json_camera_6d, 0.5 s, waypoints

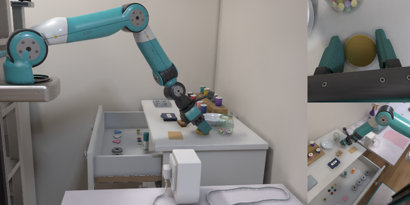R 198 96 1219, 64 73 23, 8 24 -97, 50. Camera 1229, 2 -97 -24
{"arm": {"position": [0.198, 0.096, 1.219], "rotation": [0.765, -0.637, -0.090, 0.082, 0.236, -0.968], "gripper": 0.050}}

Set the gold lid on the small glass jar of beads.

{"arm": {"position": [0.250, 0.014, 1.213], "rotation": [0.768, -0.627, -0.128, 0.031, 0.236, -0.971], "gripper": 0.040}}
